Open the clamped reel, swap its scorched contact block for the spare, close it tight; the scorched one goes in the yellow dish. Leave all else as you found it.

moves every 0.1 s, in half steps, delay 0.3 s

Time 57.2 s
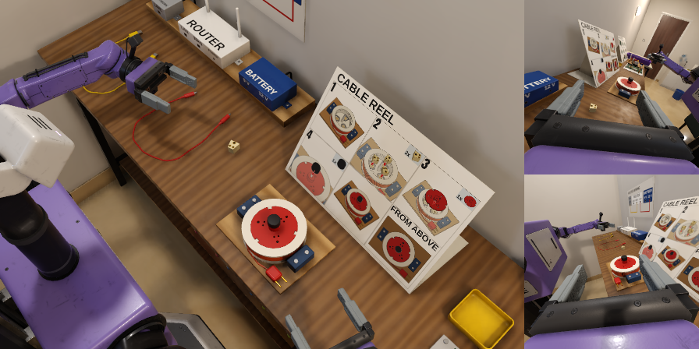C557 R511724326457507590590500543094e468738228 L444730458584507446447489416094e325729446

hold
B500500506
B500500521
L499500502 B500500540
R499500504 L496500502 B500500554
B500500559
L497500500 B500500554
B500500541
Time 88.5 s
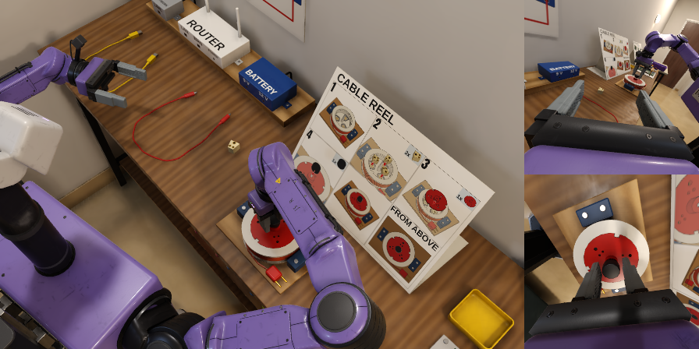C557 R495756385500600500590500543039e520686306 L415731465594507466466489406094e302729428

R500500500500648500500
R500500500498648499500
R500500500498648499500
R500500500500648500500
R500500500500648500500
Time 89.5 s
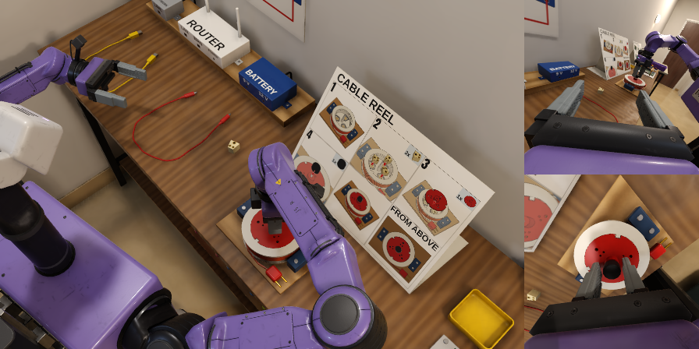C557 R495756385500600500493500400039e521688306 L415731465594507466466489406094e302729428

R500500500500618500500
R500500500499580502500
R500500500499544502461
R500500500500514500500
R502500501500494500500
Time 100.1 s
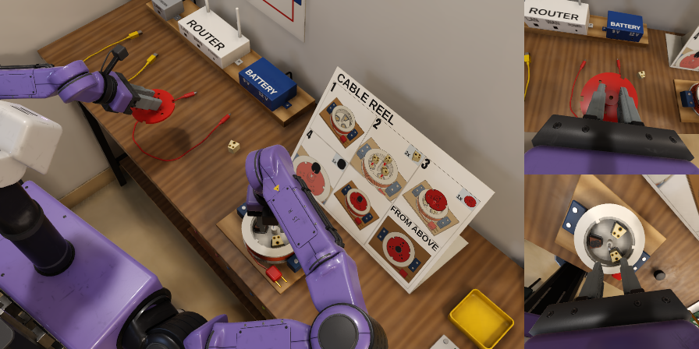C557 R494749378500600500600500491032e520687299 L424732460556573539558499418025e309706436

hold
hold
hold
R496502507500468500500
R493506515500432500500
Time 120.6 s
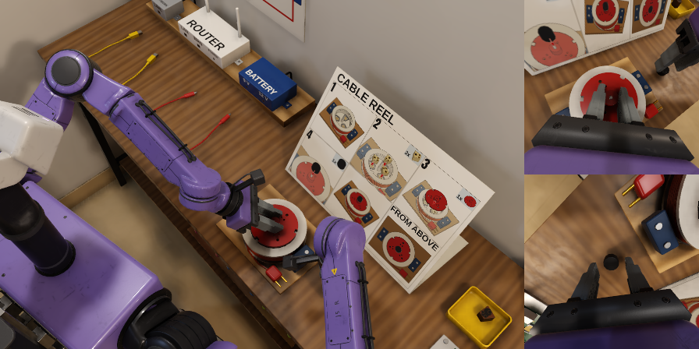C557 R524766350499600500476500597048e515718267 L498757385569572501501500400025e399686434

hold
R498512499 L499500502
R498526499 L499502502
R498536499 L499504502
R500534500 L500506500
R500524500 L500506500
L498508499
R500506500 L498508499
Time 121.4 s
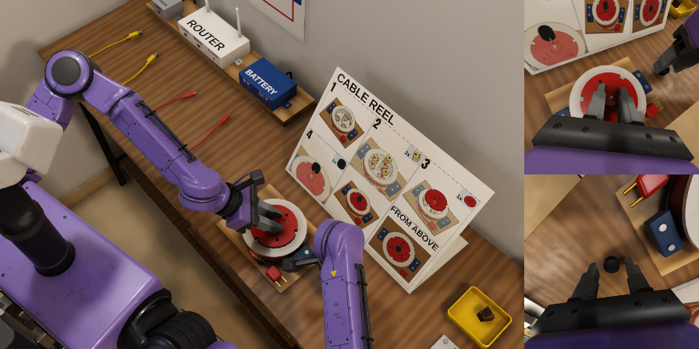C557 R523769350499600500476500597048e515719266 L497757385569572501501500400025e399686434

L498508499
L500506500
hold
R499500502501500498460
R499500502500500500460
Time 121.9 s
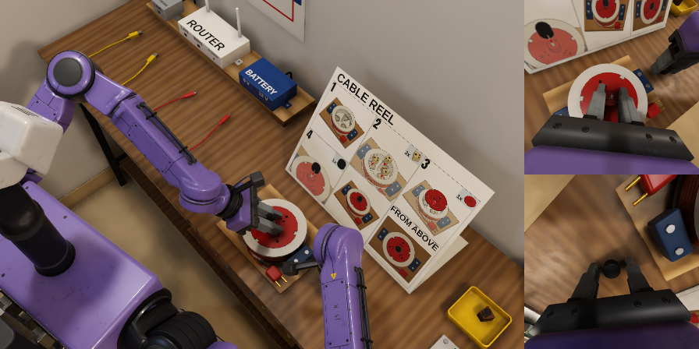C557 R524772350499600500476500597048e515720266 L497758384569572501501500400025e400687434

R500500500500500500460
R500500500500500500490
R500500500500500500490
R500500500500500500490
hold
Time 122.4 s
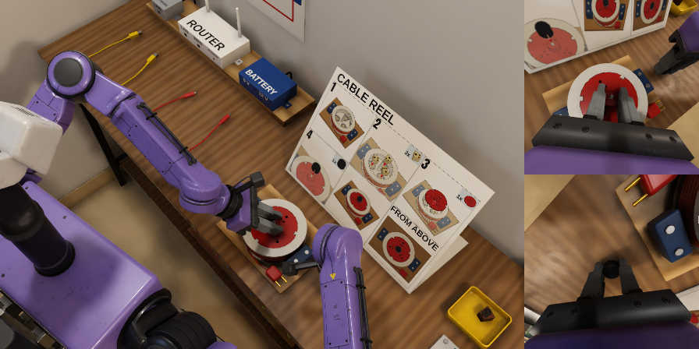C557 R523772350500600500476500597028e515720266 L497759384569572501501500400025e400687434

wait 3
R500474500 L499502502500500500519
R500446500 L497500500
R499412502 L486484501
R493392508498496499500 L472462502
R475388529498480499500 L456442515500498500500
R453398557498462499500 L444434531502496501500
R427430587500440500500e529394583 L440442570500490503500
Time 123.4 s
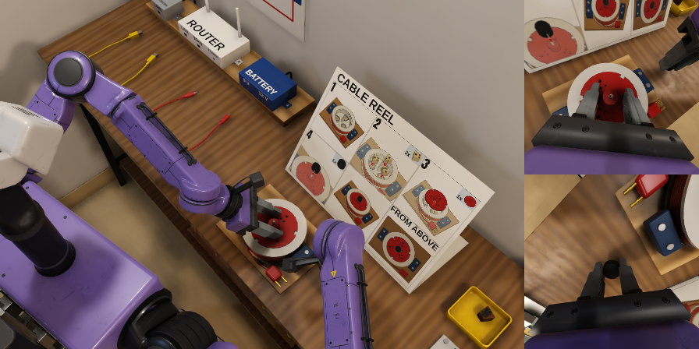C557 R524765350500600501476499597028e515719266 L497758384569572501501500400044e399687434

R410462610500424500500e527394606 L440454606500484503504
R398488624500414503500 L439466632500478503500
R394500628500412503500 L435472642500476503500
R403508617503420503500 L429472643499474502500
R418516598503432503500 L424474640499474502504
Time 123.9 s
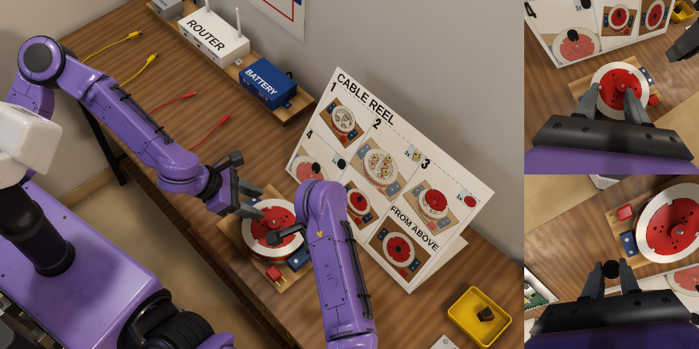C557 R514747361501600499450501587028e520701279 L487747393569572504506500400048e385680439

R444526565503454503500 L415472635499474502500
R470532535 L409472630500474503500
R488528514 L403470625502474501500
R497518503502496501500 L395470618502474501503
L389470613502472501500
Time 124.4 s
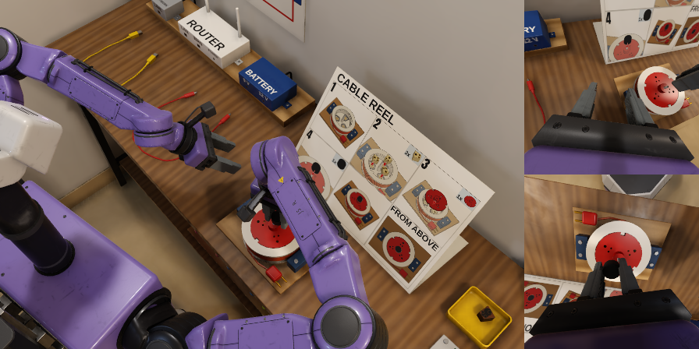C557 R496749383501600499413501550028e521688304 L472741422567573515523499403052e361680446

L381470606499472502500
L375470598500470500500
L372468590500470500504
L371470582502470501500
L373470573502472501500
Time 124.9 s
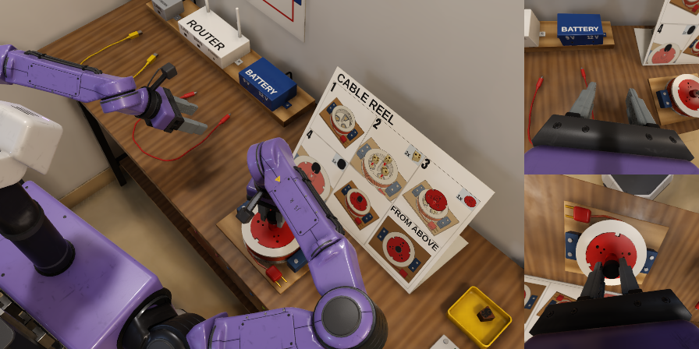C557 R495752385500600500411500546028e522689306 L451735445563573527540500408055e334686445

L392476557500476500500
L418482543500482500500
L451490526500488500500
hold
L491498508
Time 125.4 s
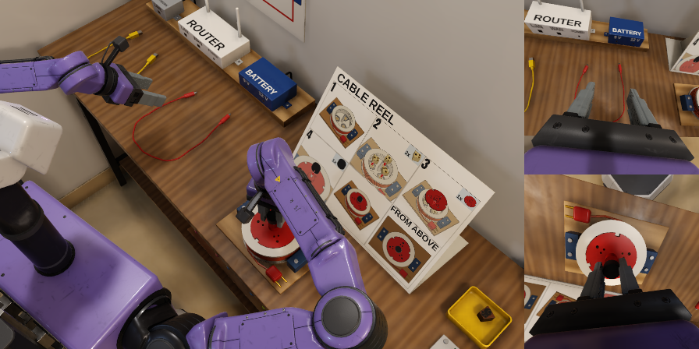C557 R495752385500600500411500546028e522689306 L426729462557572539557500418059e312702437

hold
hold
hold
L498500499
hold
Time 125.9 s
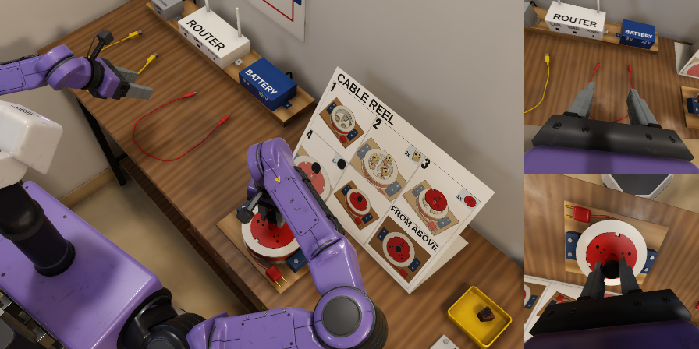C557 R495752385500600500411500546028e522689306 L420727465555572542561499421059e308707435

hold
L500500500
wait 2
R501502498
R501504498
R500510497
R498514499
R500516500
R500516500500506500500
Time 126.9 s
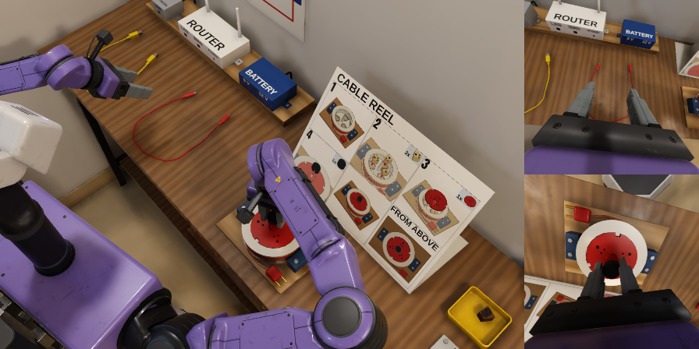C557 R495753385500600500411500546028e522689306 L420727465555572542561500421059e308708435

R500512500500536500500
R500508500501572498500
R500504500501610498500
R500504500500632500500
R500504500500644500500
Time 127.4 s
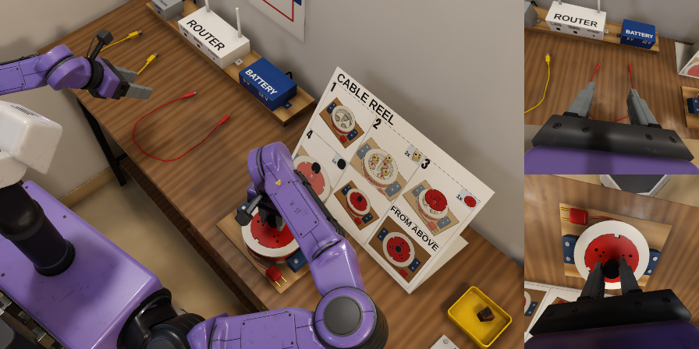C557 R495755385500600500416500554028e522690306 L420727465555572542561500421059e308708435

R501504498500648500500e504512498
R501504498500648500500
R501504498500650500500
R501504498500650500500
R501504498500650500500
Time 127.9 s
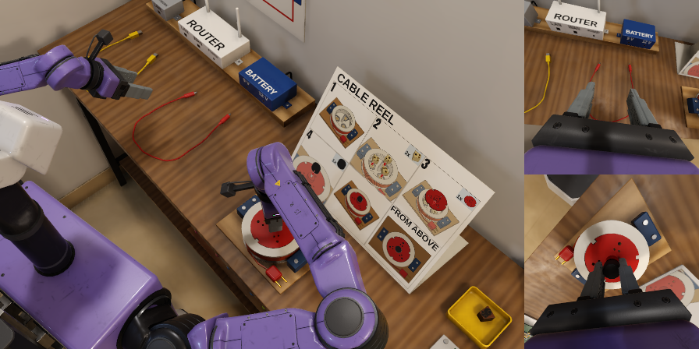C557 R495755385500600500492500600028e523691306 L420727465555572542561500421059e308708435

R501504498500650500500e506516500
R501504498500650500500
R501502498500650500500
R500502497500650500500
R500502497500650500500
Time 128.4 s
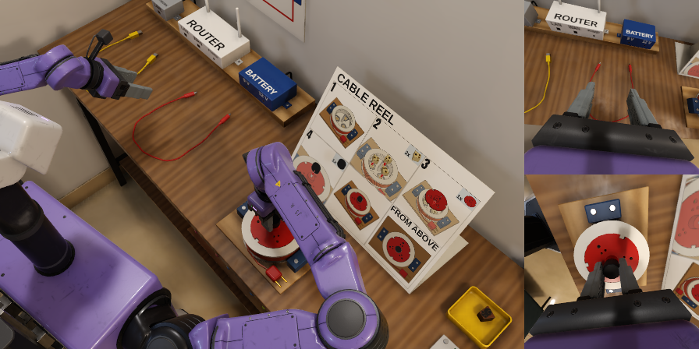C557 R495756385500600500582500557028e523693306 L419727465555572542561500421059e308708435

R500502497500650500500
R500502497500650500500
R500502497500650500500
R500502497500650500500
R500502497500650500500e504518501
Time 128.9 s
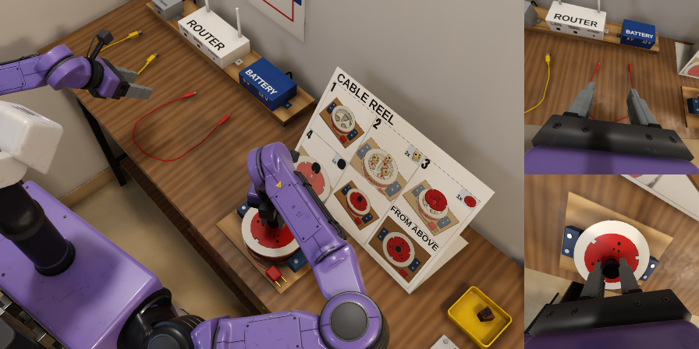C557 R495756385500600500591500458028e524695306 L420727465555572542561500421059e308708435

R498502499500650500500
R498502499500650500500
R498502499500650500500
R498502499500648500500
R498502499500638500500
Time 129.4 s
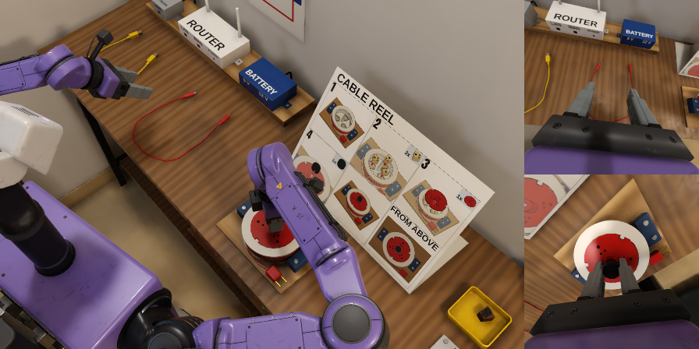C557 R495756385500600500509500400028e525698306 L420727465555572542561500421059e308708435

R498502499500622500500
R498502499500586500500
hold
hold
hold
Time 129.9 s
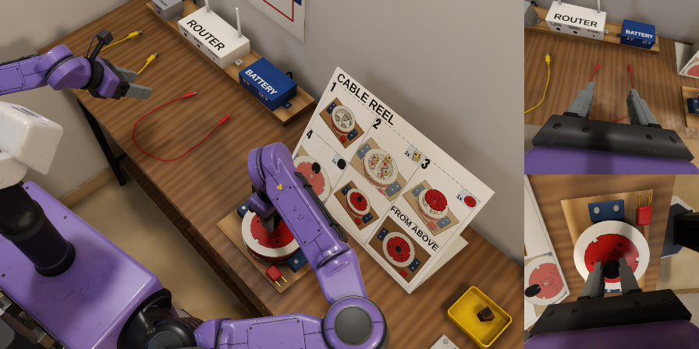C557 R495756385500600500424500435028e525700306 L420727465555572542561500421059e308708435

hold
hold
R500500500500498500511
R500500500500488500500
R500500500500460500500
R500498500500426500500
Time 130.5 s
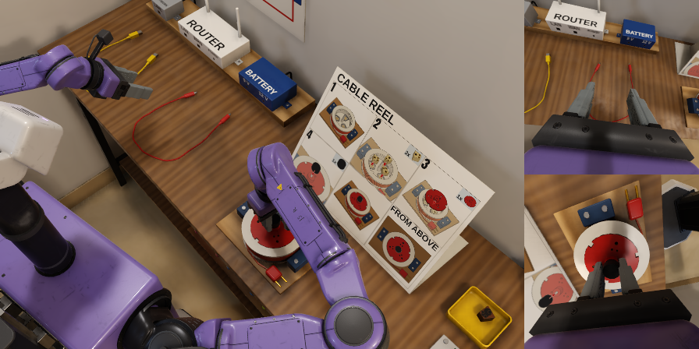C557 R495756385500600500416500446028e525701306 L420727465555572542561500421059e308708435

R500498500500394500500
R500500500500372500500
R500500500500360500500
R500500500500354500500e498492499
R500500500500352500500
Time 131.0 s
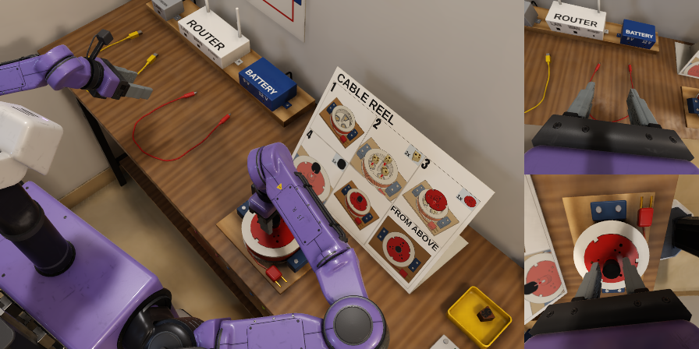C557 R495756385500600500438500421039e525700306 L420727465555572542561500421059e308708435

R500500500500352500500
R500500500500350500500
R500500500500352500500
R500500500500352500500
R500500500500352500500
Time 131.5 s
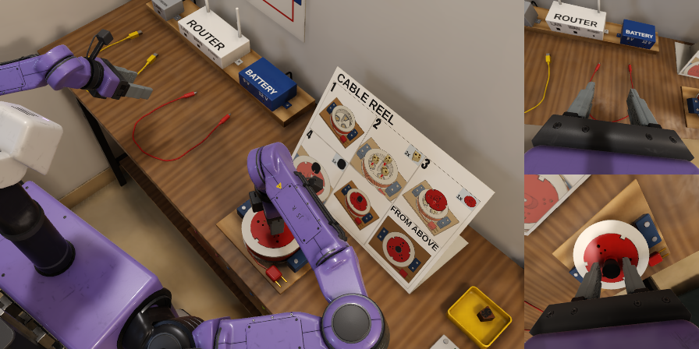C557 R495756385500600500534500406039e525697306 L420727465555572542561500421059e308708435

R500498500500352500500
R500498500500352500500
R500500500499352502500e499496502
R500500500499352502500
R500500500499352502500
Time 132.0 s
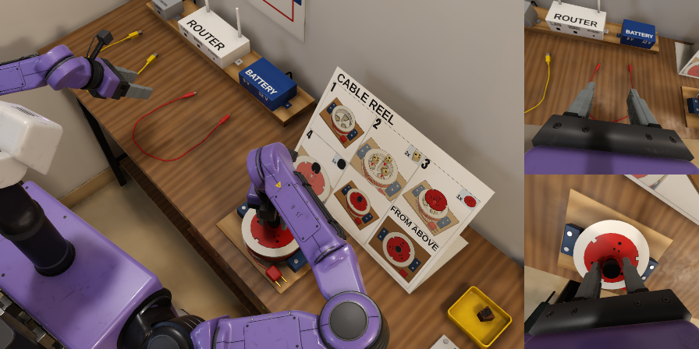C557 R495756385501600500598499482039e524695306 L420727465555572542561500421059e308708435

R500500500500352500500
R500500500502350501500
R500500500500350500500
R500500500500352500500
R500500500500352500500
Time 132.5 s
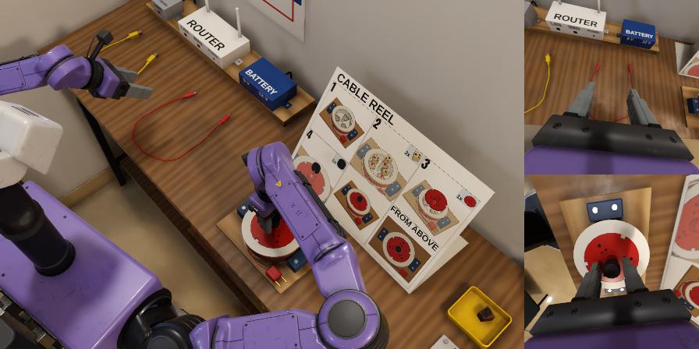C557 R495756385500600500566500576039e523693306 L420727465555572542561500421059e308708435

R500498500500352500500
R500500500500354500500
R500500500500366500500
R500500500500384500500
R500500500500420500500
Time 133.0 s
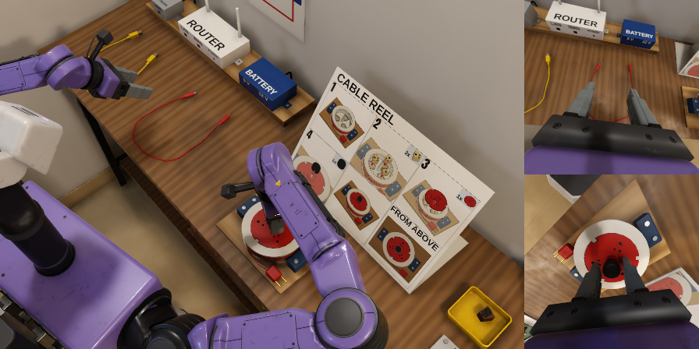C557 R495756385500600500467500595039e522691306 L420727465555572542561500421059e308708435

R501500498500456500461
R500500500500484500500e502506501
R500500500500506500500
R500500500500538500500
R500500500500574500500
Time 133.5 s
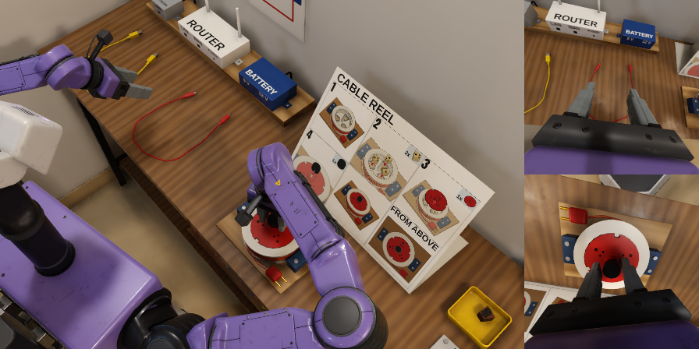C557 R495756385500600500412500548029e522690306 L420727465555572542561500421059e308708435

R500500500500608500500
R500500500500630500500
R500500500500642500500
R500500500500646500500
R500498500500648500500
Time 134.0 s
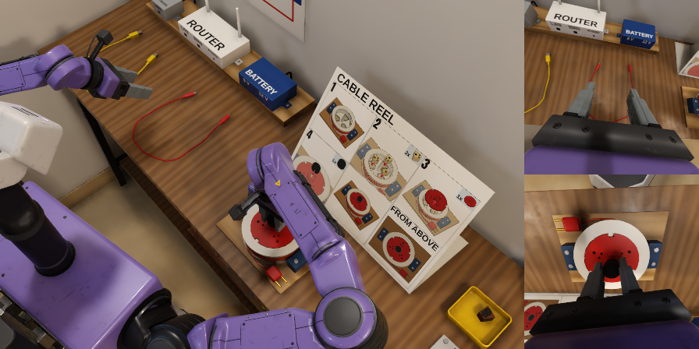C557 R495756385500600500431500573029e522691306 L420727465555572542561500421059e308708435

R500498500500648500500
R500498500500648500500e506514500
R500498500500648500500
R500498500500648500500
R500498500500648500500
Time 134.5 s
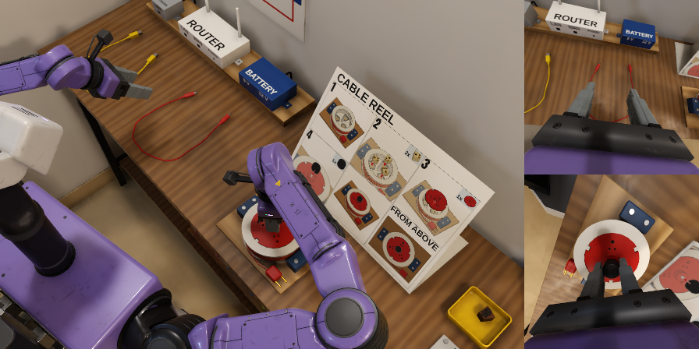C557 R495756385500600500535500594029e523692306 L420727465555572542561500421059e308708435

R500498500500648500500
R500498500500648500500
R500498500500650500500
R500498500500650500500
R500498500500650500500
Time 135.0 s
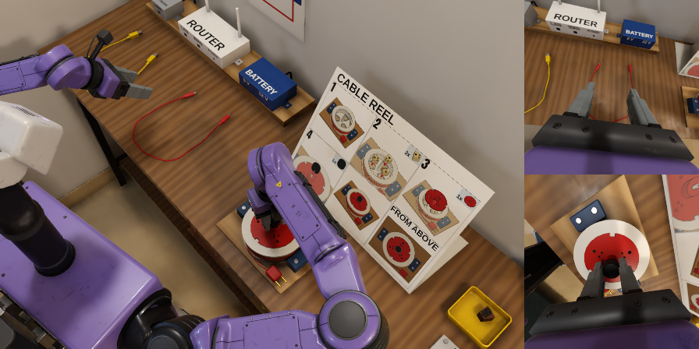C557 R495756385500600500596500527029e524694306 L420727465555572542561500421059e308708435

R500498500500648500500e504516501
R500498500500648500500
R500498500500648500500
R500498500500648500500
R500498500500648500500
